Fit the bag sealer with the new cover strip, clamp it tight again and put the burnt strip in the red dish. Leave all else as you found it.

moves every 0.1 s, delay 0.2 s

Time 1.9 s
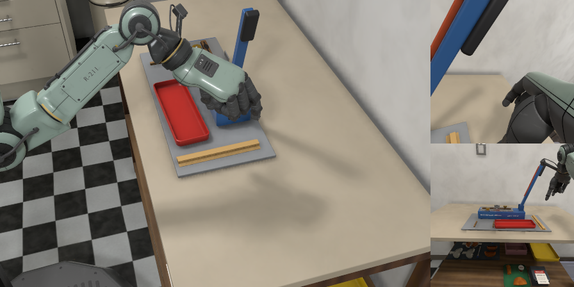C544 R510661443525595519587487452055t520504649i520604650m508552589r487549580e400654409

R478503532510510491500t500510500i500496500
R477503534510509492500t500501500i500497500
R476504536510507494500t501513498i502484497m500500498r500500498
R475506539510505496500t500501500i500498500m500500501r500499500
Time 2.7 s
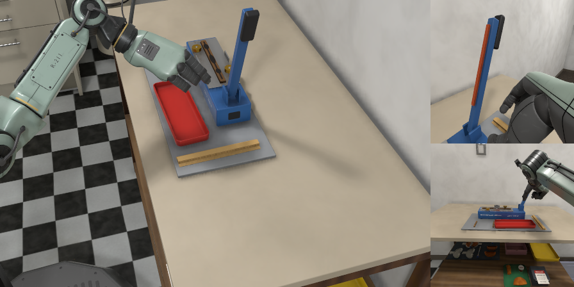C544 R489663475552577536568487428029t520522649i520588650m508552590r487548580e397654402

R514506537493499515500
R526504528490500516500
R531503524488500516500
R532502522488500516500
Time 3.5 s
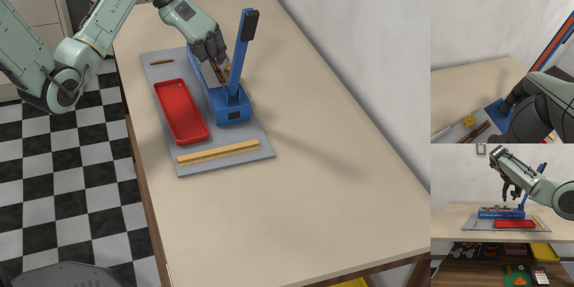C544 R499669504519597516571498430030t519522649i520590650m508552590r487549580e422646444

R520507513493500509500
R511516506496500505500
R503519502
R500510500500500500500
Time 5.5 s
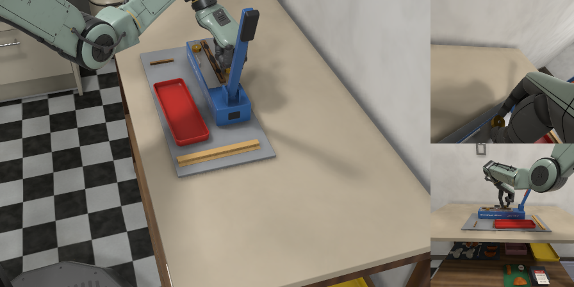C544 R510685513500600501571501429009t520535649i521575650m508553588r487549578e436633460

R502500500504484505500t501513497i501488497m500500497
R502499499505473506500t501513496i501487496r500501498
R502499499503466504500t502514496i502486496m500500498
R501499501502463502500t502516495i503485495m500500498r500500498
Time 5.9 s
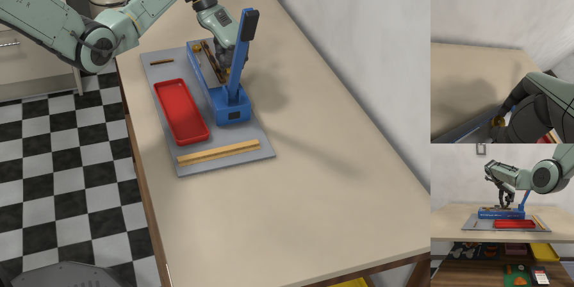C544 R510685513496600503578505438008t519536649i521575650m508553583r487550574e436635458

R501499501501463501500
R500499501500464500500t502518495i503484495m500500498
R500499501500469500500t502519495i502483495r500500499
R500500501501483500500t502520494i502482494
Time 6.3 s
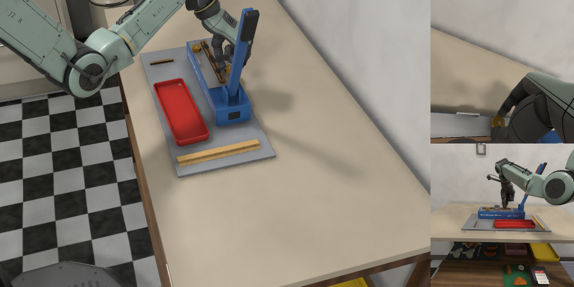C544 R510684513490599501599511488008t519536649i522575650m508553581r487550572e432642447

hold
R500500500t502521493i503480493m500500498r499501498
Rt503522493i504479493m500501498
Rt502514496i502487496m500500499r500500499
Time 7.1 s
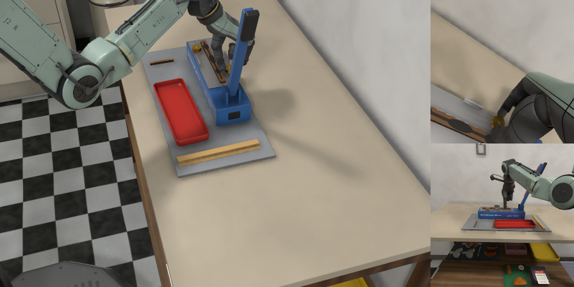C544 R510684513490599499598510516009t519536649i521575650m508553578r487550570e431644442

R477498505t500499500i500500499
R468501506t500496500i499501499
R469504501t500493500i499503498m500499504r500499504
R478504493499500501500t500492500i500497498m500500507r500499506
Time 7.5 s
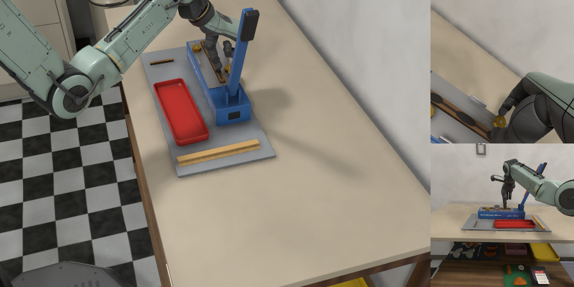C544 R506682514499600500596501529013t519535648i520581651m508553579r487550570e425647438

R495502485t500495500m500500504r500499506
R509499482m500500503r500499505
R517500483m500500503
R520501488i499503501
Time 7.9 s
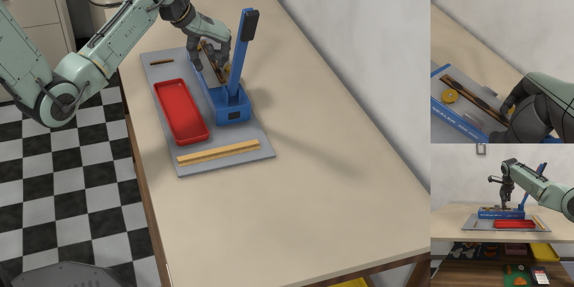C544 R498683512499600499595501530023t519527649i520585649m508553585r487549576e420649434

R523502496m500500503r500500501
R519502506i498511502
R505502514i499510502
R492501518i499505501
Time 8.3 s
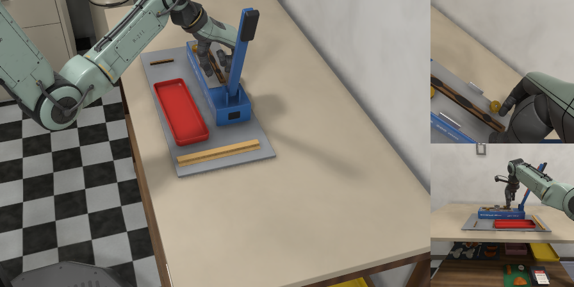C544 R505683507499600499595502530020t519527649i520580649m508552588r487548579e423649433

R483499517i500499500
R479499512i501495499m500500501
R477500504i501490499
R482502494i501489499
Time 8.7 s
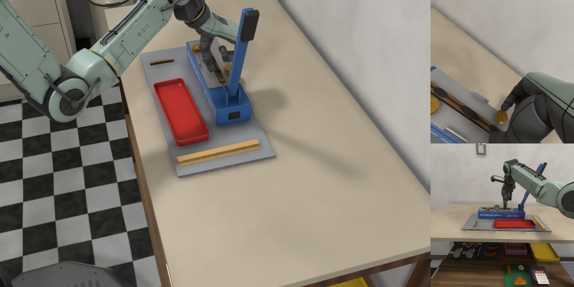C544 R504683514499600499596502529028t519527649i518595651m508552589r487548580e424648437

R495502485i501490499
R508499483i500498500
R516500483i500501500
R520500488i499504500
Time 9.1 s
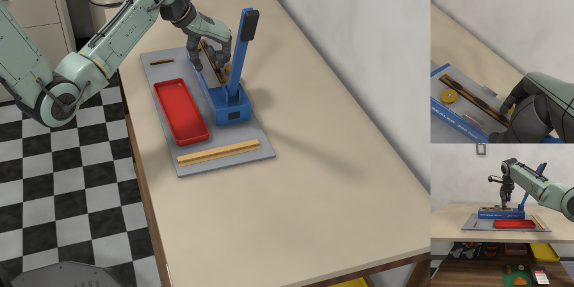C544 R498683512499600499596501530022t519526649i520584650m508552590r487548580e420649434

R523501496i498508501
R519501506i498512502
R505502514i498511502
R492501518i499505501
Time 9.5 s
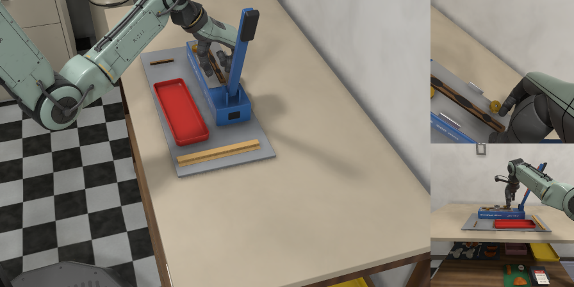C544 R505683507498600499596502530020t519527649i520579649m508552590r487548580e423649433

R483499517i500499500
R479499512i501494499
R477500503i501490499
R482502494i501489499
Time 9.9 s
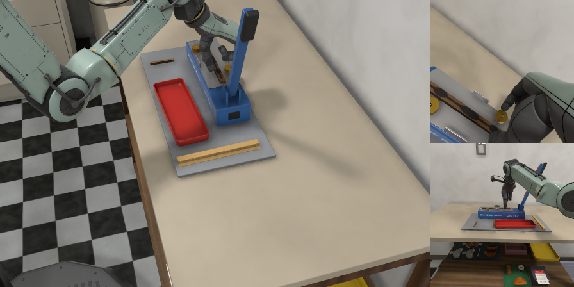C544 R504683514499600499596502529028t519527649i518595651m508552590r487548580e424648437

R495502486i501489499
R509499483i500498500
R517500483i500501500
R520500488i499504500
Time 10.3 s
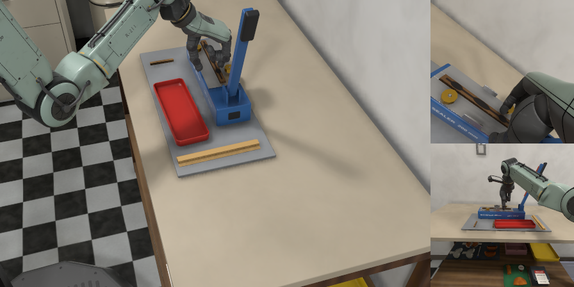C544 R498683512499600499596501530022t519526649i520584650m508552590r487548580e420649434

R522501496i498509501
R521501507i498513502
R515500517i498511502
R508499519
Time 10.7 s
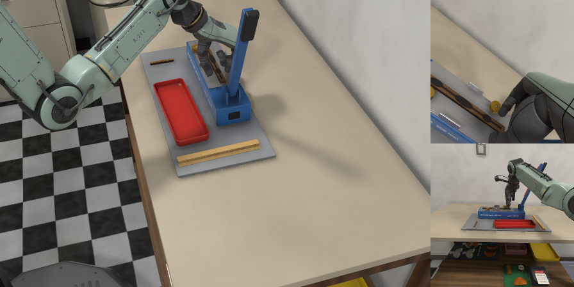C544 R505682507498600499596502530020t519527649i520579649m508552590r487548580e423649433

R502499511i500498500
hold
R500499499
Ri500498500
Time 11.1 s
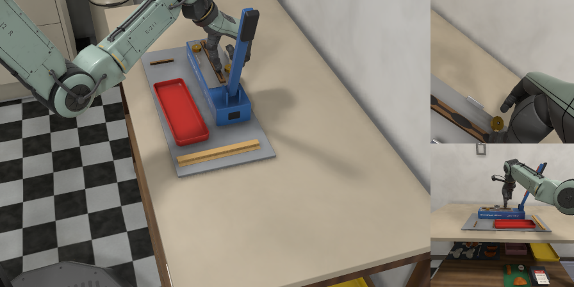C544 R510683513498600499596502529025t519527649i519589651m508552590r487548580e427646439

hold
R499500501
R487501503
R473502506
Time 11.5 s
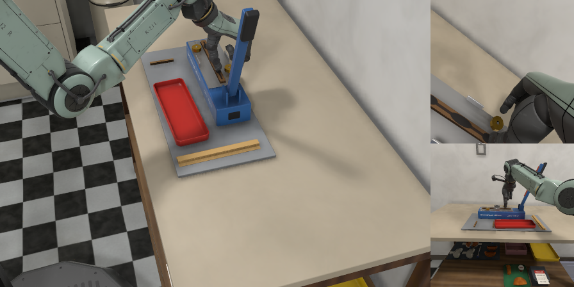C544 R510682513498600499596502529024t519526649i519586650m508552590r487548580e427646438

R470502503
R474502497
R487503489i500492499
R503501483i500495499
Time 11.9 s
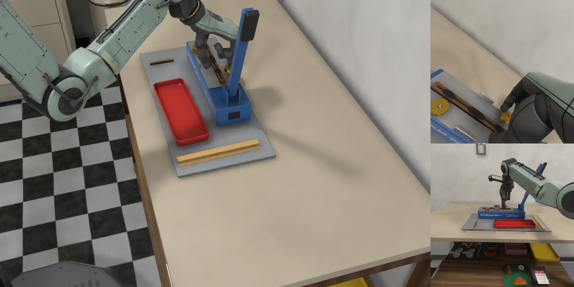C544 R501682515499600500596501530026t519526649i519592651m508552590r487548580e423648437

R514500482i500499499
R519500484
R522501491i499507501
R523501501i498510502
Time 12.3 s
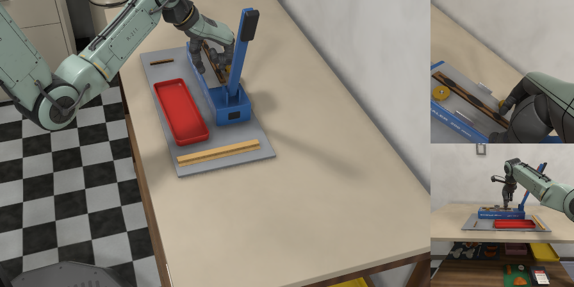C544 R500683509499600500595501530020t519526649i521579649m508552590r487548580e420650433

R513501511i498510502
R498501517i499507501
R487500517i500500501
R481499515i500496500
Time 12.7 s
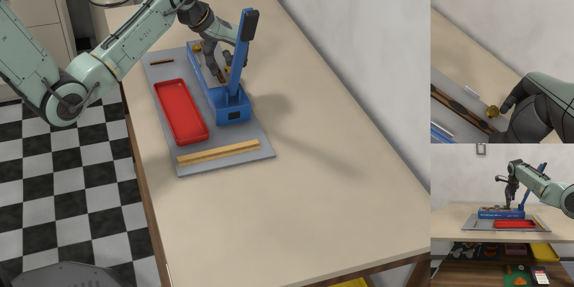C544 R508683509498600499596502530024t519527649i519587650m508552590r487548580e425648435

R478500508i501492499
R477501499i502488498
R487502489i501488498
R502501482i500492499
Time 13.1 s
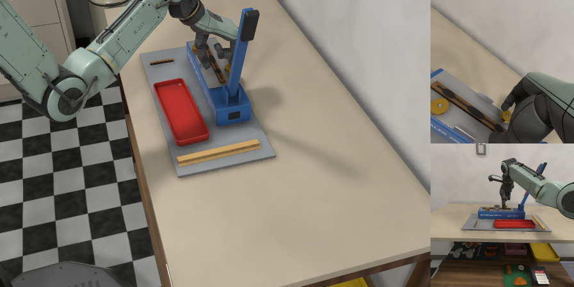C544 R501682515499600500596501529027t519526649i519594651m508552590r487548580e423648437

R514500482i499500500
R519500485i500503501
R522499492i499508501
R523499502i498512502
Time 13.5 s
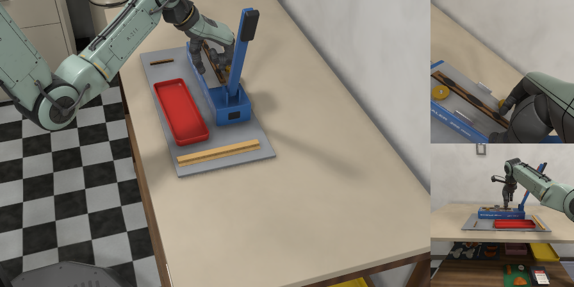C544 R500683509498600499595502530020t519526649i521578649m508552590r487548580e421650433

R512500512i498512502
R498501517
R487500517i500499500
R481499515
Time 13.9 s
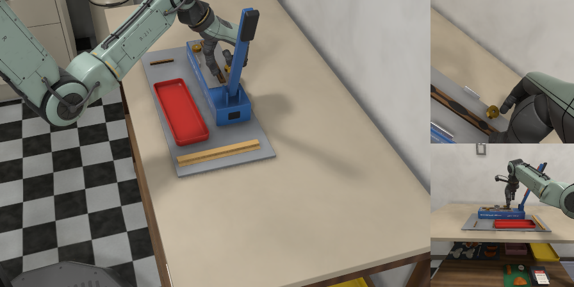C544 R508683509498600499596502529024t519527649i519587650m508552590r487548580e425648435

R478499508i501492499
R477501498i502488499
R487502489i501488498
R502501483i500492499
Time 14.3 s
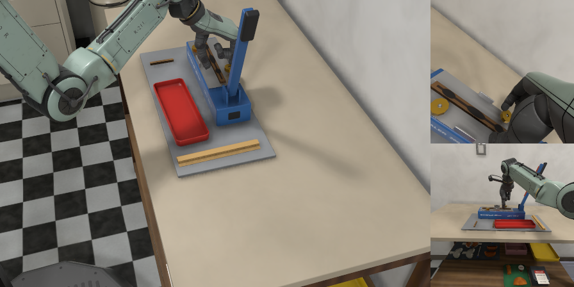C544 R501682515499600499596501529027t519526649i519594651m508552590r487548580e423648437

R513500482i499500500
R519500484i500503501
R522501491i499507501
R523501501i498511502
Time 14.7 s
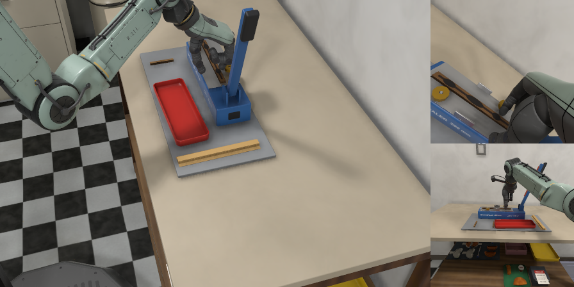C544 R500683509499600500595502530020t519526649i520579649m508552590r487548580e421649433

R518501513i498511502
R511499520i499504500
R503498515i500499500
R500498505
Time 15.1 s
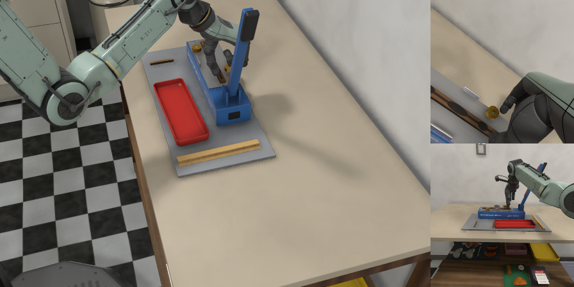C544 R509683509498600499596502530024t519527649i519587650m508552590r487548580e426648436

Ri500498500
hold
Rt500501500i500497500
R501503500t501504500i501494500
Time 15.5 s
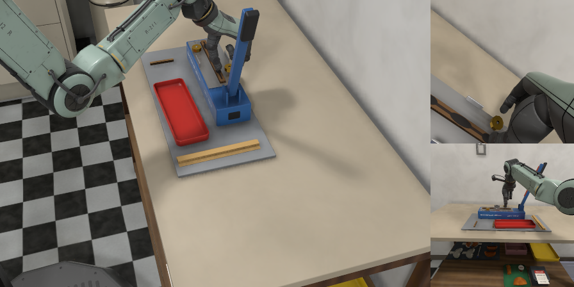C544 R510682513498600499596502529024t519526649i519587650m508552590r487548580e427646438

R501505500500500501500t500508500i501491500
R501504500t500510500
Rt500504500i501493500
Rt500499500i500498500
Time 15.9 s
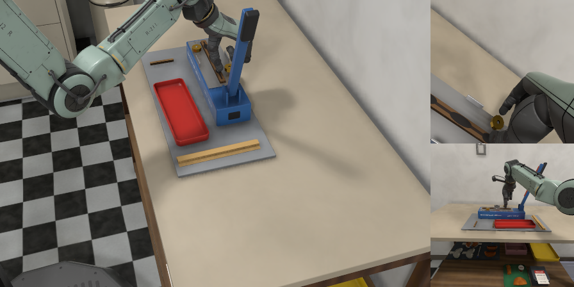C544 R510684513498600499596503529017t519531649i520581650m508552590r487548580e427646438

Rt501504499i501494499m500500499r500500499
R500500500500497500500t501510498i501490497m500500496r500500497
R500500500500492500500t502514496i502487495r500500496
R500500500500483500500i502487496m500500496r500500496
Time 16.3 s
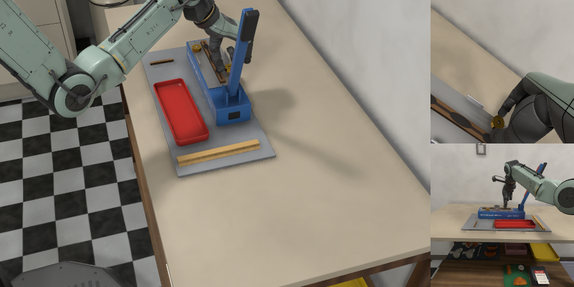C544 R510684513497600499596503529012t519533649i521576651m508552590r487548580e428646438

R500500500500473500500t501515496i502486496m500500496r500500497
R500499500501469500500m500500496r500500497
R500499500501468500500m500500496r500500497
R500499500500468500500m500500496r500501497
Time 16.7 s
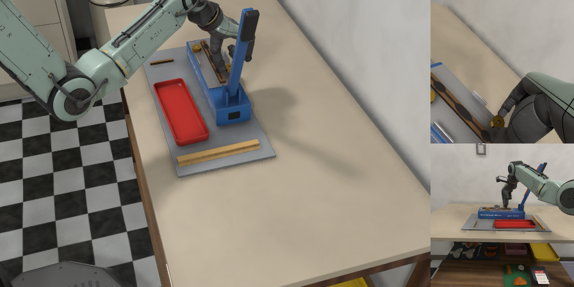C544 R510684513498600498588503548010t520535648i521575650m508553585r487548575e428647436

R500497500500479500500m500500496r500501497
R500495500501492500500
R499493500m500501497r500501497
R499490500
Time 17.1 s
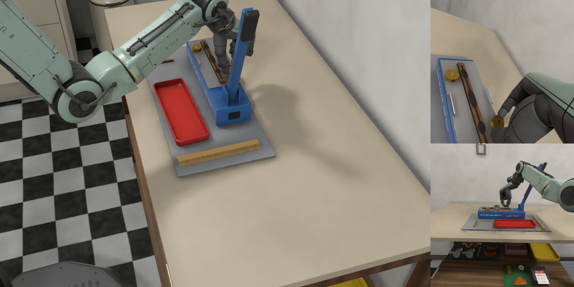C544 R510683513499600498555502583010t519535648i521575650m509553579r487549571e433646435

R500488500
R501487500r500502499
R500491500499500501500
hold
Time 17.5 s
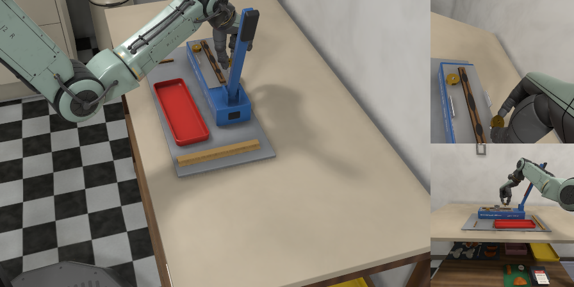C544 R510679513499600499554502584010t519535648i521575650m509554576r487550568e434645435

hold
R490498504500506500500
R478496509500512500500
R466497514500516500500
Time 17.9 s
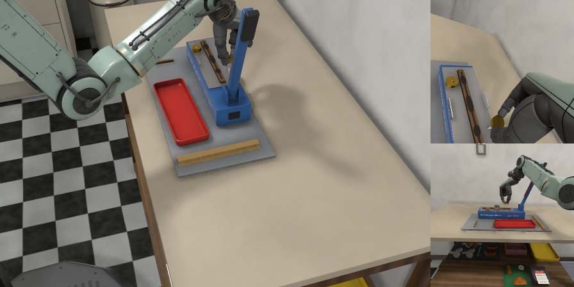C544 R510677513498600498554503584010t519535648i521575650m509554576r487552567e434645436

R458499518500520500500
R455500519500522500500
R455500519500522500500
R455501518500522500500
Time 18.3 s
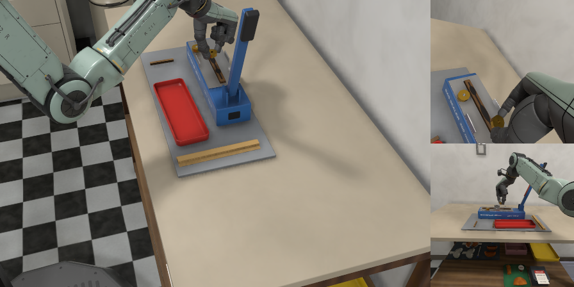C544 R496676519498600498573503569010t519535648i521575650m509554576r487552567e425648436

R457503518500521500500
R463514514499517500500
R470527509499512501500
R480537503500506501500
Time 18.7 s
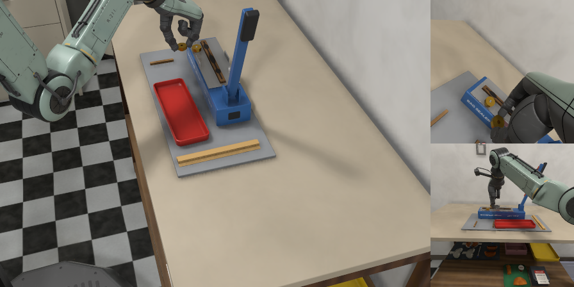C544 R476676526498600500591502541010t519535648i521575650m509554576r487552567e416649438

R489539499500502501500
R495532498
R497523499
R498518500
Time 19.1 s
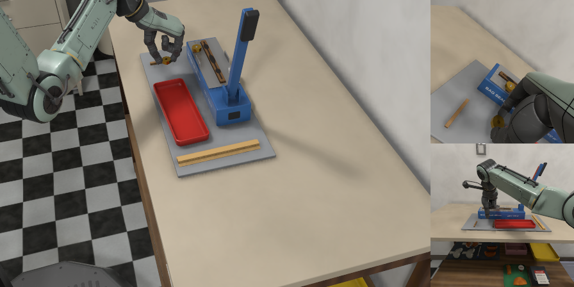C544 R467691528498600499596503529010t519535648i521575650m509554576r487552567e411650437

R500515500
R500509500
hold
hold
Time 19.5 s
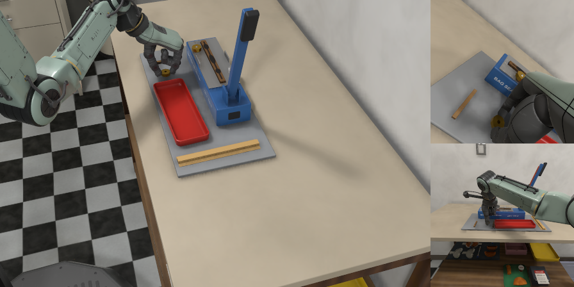C544 R466700528497600499595503530010t519535648i521575650m509554576r487552567e410650435

Rt501511497i502489497
Rt500504499i500496499
Rt500499500i500501500
hold
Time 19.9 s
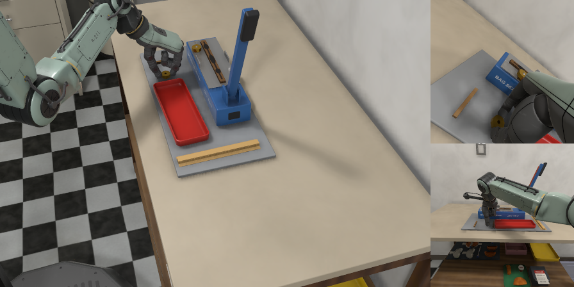C544 R466701528497600499595503530010t520535648i521575650m509554576r487552567e410650435

Rt500499500
Ri500501500
Rt500497500i499503500
Rt500493500i499508500m500499503r500498504
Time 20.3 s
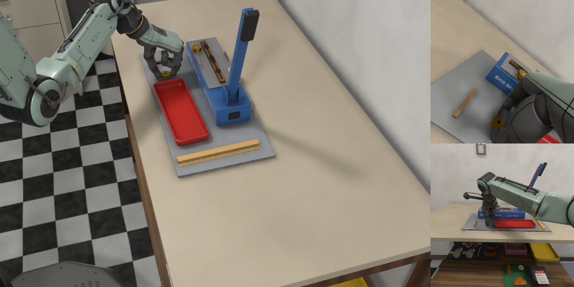C544 R466701528497600499595503530013t519533648i521577650m509554576r487552567e410650435

Rt500491500i499509499m500498508r500497507
Rt500495500m499498509r500497508
Ri500503500m499500507r500499507
Rm500501505r500500505
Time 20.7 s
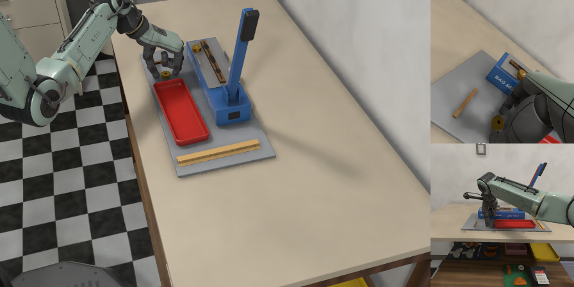C544 R466701528497600499595503530020t519528648i520583650m509553578r487550570e410650435

R501497499m500500503r500500503
R501483499m500500503
R500468500r500500501
R500458501500501499500m500501501
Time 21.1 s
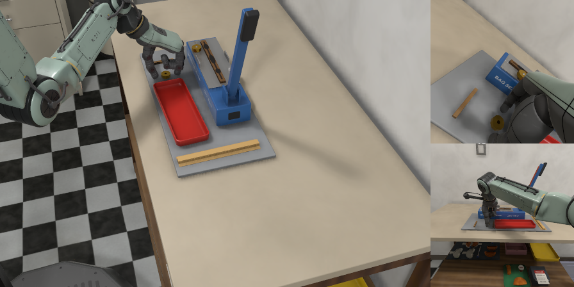C544 R466700528497600499595503530026t519525648i520588650m508552588r487549579e410650435

R501456501500502500500
R506467502500509500500
R512480504499518500500
R515492506499524500500
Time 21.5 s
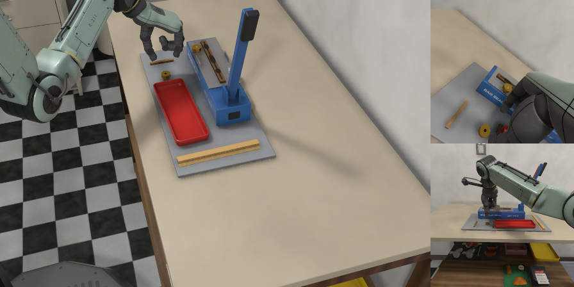C544 R466683528498600500596502528026t519525648i520588650m508552589r487549580e411649438

R517498507499527499500
R518501507499528499500
R519500506500528499500
R519500506500528499500
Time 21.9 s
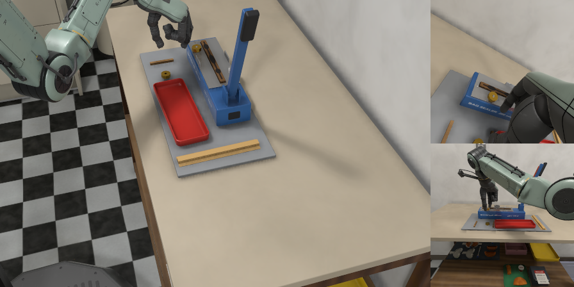C544 R472678531498600500600502494026t519525648i520588650m508552589r487549580e415645450

R518501506499528499500
R516501506499525499500
R514500505500522500500
R511499504500517500500
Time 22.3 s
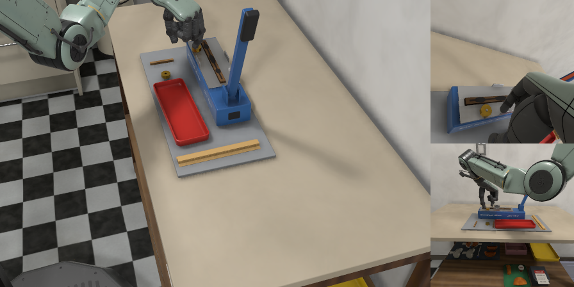C544 R481679534499600500588501453026t519525648i520588650m508552589r487549580e422635465

R508499502500512500500
R504500501500506500500
hold
hold
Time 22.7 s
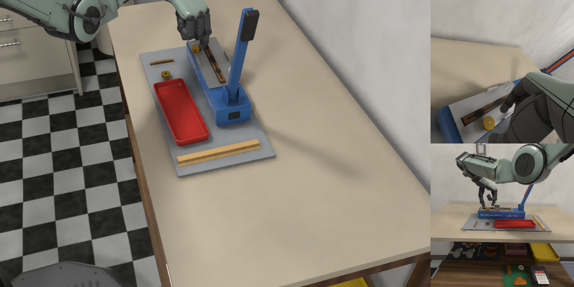C544 R486679535500600500572500430026t519525648i520588650m508552589r487549580e428626474

hold
R502507503499500499500t500503500i500497500
R503514506499500498500t500507500i500493500
R502514505t500509500i500490500
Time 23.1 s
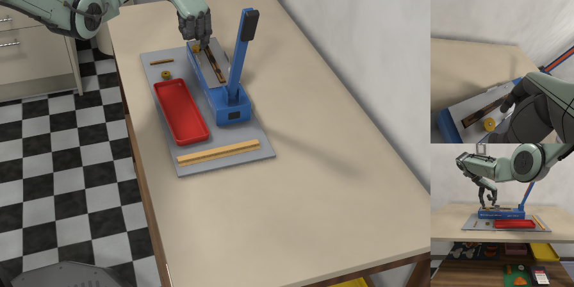C544 R486679536500600500571500430026t519525648i520588650m508552589r487549580e428626475

R501512502t500510500i501489500
R500507500500500500500t500501500i500497500
R500502499t501509498i502490497m500500498r500500498
Rt502518495i503482494m500500496r500500496
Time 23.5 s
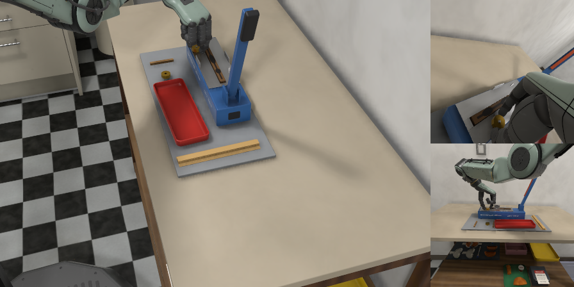C544 R487685537501600498571498429011t519535649i520577650m508552589r487549580e429623477

Rt502523493i504477492
Rm500500496r500500496
R500500500500498500500t502523492i503477492m500500496r500500497
R500500500500488499500m500500496r500500497
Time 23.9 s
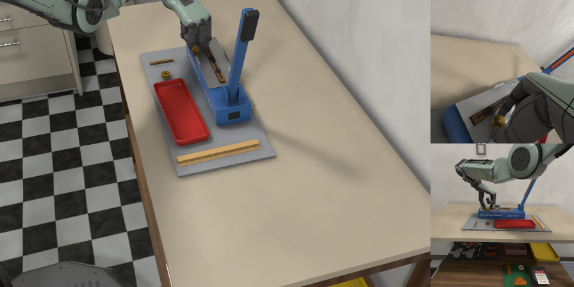C544 R487685537501600499571498429008t519537648i521575649m508553586r487549576e429623477

R500500500499477498500i504477492m500500496r500501497
R500499500498468497500
R500499500498463495500t503522493m500500496r500501497
R500499500499462495500
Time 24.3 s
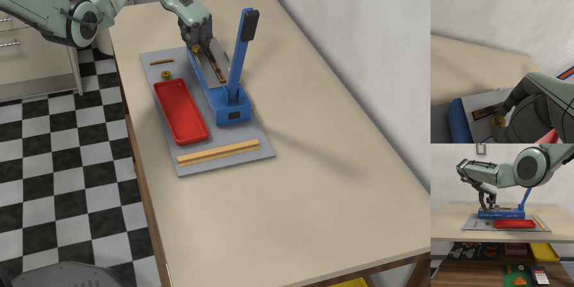C544 R487685537503600498586496449007t519537648i521575650m508553580r487549571e426629472

R500499500500462497500m500501497r500501497
R501499500501465499500
R501499501501479500500
hold
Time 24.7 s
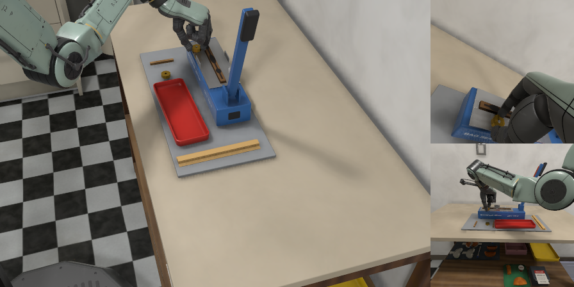C544 R487685537509600499600491498008t520537648i521575650m508553577r487550569e419642455

hold
Ri504480492r500501500
R500499501t501511497i502490497
R500498501500499501500t501500500i499500500r500499500
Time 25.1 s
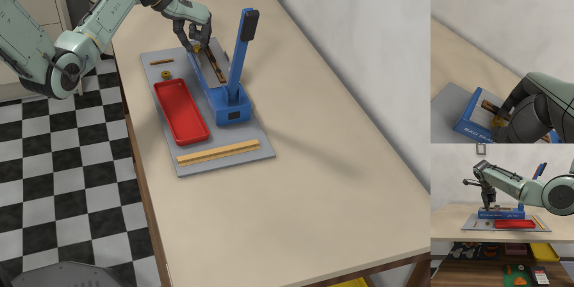C544 R487685537509600501598491516008t520536648i521574650m508554576r487551567e419644449

R501496502499492506500t500499500i499500500r500499500
R499495503498487510500i500501500
R485498505498491508500t500499500
R471502506t500498500i500501500
